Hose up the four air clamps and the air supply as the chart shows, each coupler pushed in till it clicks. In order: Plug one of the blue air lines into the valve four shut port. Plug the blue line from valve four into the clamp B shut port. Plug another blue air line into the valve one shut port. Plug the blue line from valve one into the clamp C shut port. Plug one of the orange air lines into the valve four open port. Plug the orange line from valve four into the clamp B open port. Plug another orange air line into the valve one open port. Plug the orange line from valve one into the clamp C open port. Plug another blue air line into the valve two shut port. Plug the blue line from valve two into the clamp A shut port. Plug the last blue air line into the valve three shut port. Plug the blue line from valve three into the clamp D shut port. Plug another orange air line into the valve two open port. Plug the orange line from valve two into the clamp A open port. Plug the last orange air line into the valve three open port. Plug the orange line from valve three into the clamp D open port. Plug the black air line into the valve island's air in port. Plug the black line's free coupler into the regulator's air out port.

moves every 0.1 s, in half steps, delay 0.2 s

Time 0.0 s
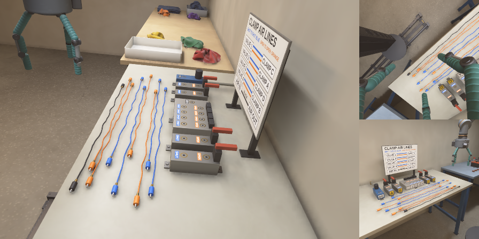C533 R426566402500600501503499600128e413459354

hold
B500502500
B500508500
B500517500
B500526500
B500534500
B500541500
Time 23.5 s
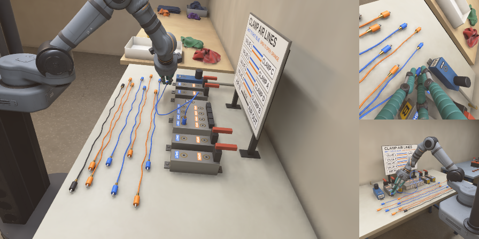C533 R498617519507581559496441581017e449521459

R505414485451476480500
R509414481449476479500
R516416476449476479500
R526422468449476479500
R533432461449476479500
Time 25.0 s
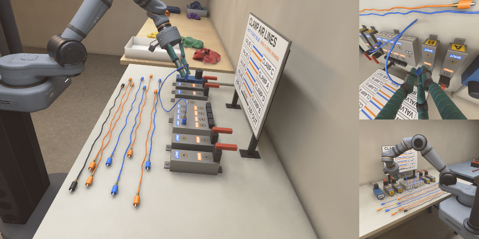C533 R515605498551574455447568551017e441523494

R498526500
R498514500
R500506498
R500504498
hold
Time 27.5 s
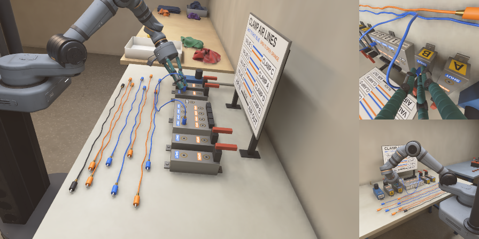C533 R515617499549573452443568546017e444529500

R496506497517502521500
R496508497516502523500
R496510497516502523500
R494516497
R494520497
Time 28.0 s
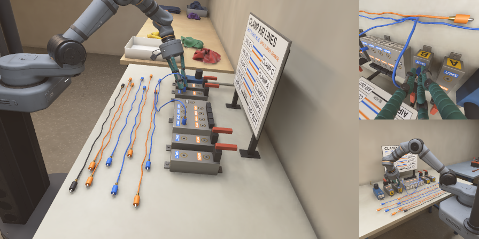C533 R515617499534587465433548556017e448527492

R494524499501502504500
R494522497
hold
hold
R496508499499500506505
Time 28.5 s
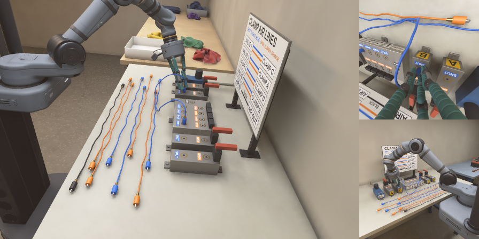C533 R515618498534588467433547557017e448527491

R498498500
R498496500
hold
hold
hold
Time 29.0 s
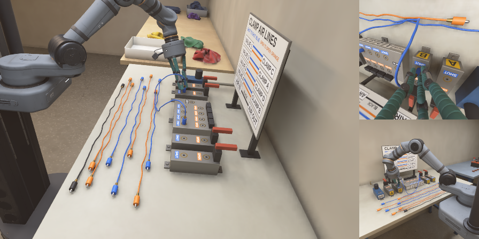C533 R515618498532589467431545557018e449527491

hold
R496498499500502500510
R498500500
hold
R500498500
R500496500
R500490500
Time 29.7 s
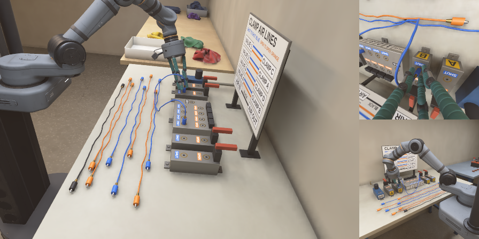C533 R515618498531589467432545557028e449527491

R497472504502500500500
R493456507506502503500
R491448507511508506500
R490448509519516507500
R488440512528520513500
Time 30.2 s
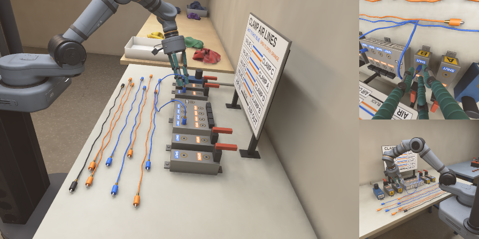C533 R513610500530590469432543560028e446524489

R481430519536524516500
R466436533540528517500
R452454547544528517500
R442480557543530519500
R437502561543530519500
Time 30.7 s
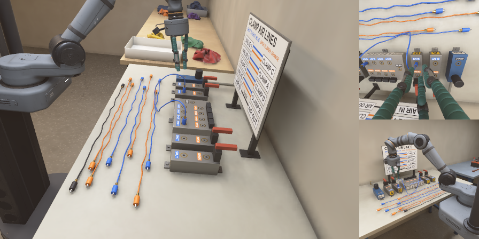C533 R507594506514599495443513582028e445519480

R437524563543530519500
R440538559545528520500e481484454
R447554552545528520500
R458566544545530520500
R469574537543528519500
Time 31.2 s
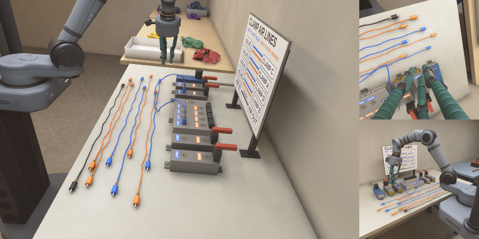C533 R491598523501594533468469590028e440514470

R477576529540526517500
R489570520534524514500
R497562518528520513500
R504548515519514509500
R506536513512508504500
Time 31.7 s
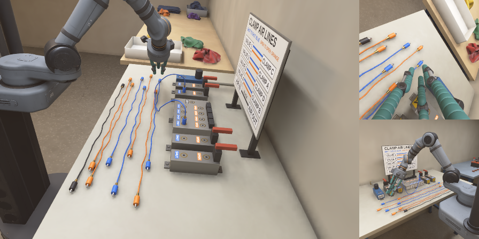C533 R486616532500576565496435576028e448521466

R503522509506504501500
R502510502
hold
hold
R501508520
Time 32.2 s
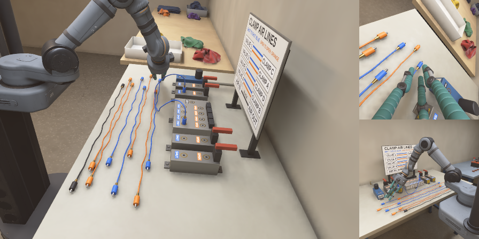C533 R487623535502571571502429571028e452525467

R503516541500498500500
R504526549
R505532541500498500500
R502528523
R501522506500500500472
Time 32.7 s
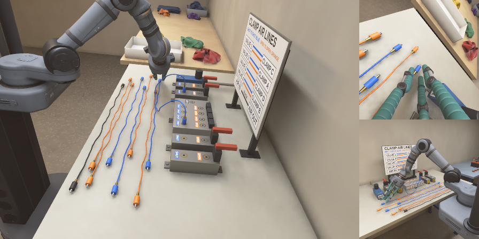C533 R488627543501571571501429571028e455530474

R500514500
hold
hold
R496506501
hold
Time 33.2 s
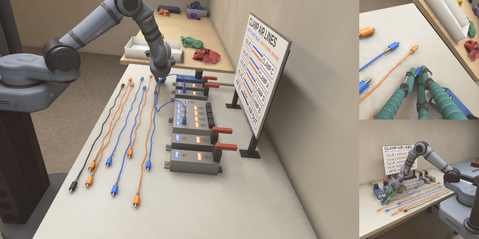C533 R489631545501570571500429570018e456532475

hold
hold
hold
R497486495498498500500
R498464488496498499500
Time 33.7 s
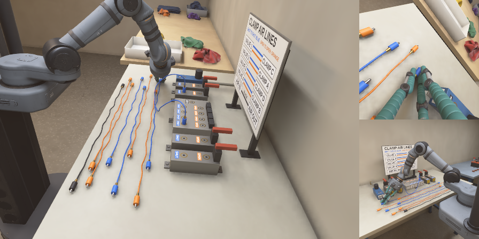C533 R489631545501570571500429570017e456532475

R503440482488494496500
R503428480481490493500
R506414479474486488500
R509404473466484484500
R513396460461482481500
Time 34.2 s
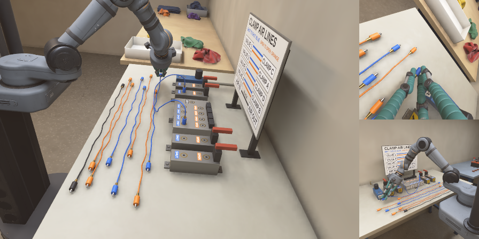C533 R488617541500577563493437577017e447520473

R517396446457480481500
R527408425455480480500
R534424406453480478500
R540444393453480478500
R544462384453480480500
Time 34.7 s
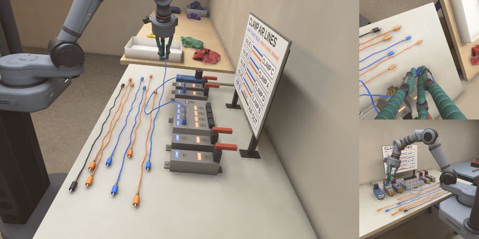C533 R492591526507595531470472591017e436512474

R546482380453480480500
R547494378453480480500
R545502378453480480500
R544510380453480478500
R544522382455478478500
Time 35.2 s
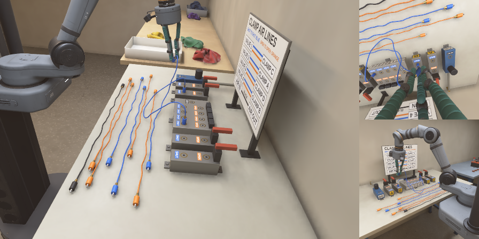C533 R504584494524597492452518586017e434511471

R543532390455478480500
R531558414459482481500
R516580450462484484500
R506586479470484487500
R499578496477486490500
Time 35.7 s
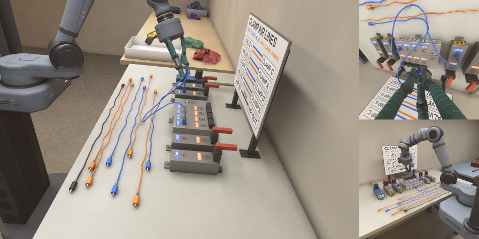C533 R514594466544581462446558561017e434511470

R496560499487492494500
R496544499
R498526500
R498514500
R498506500
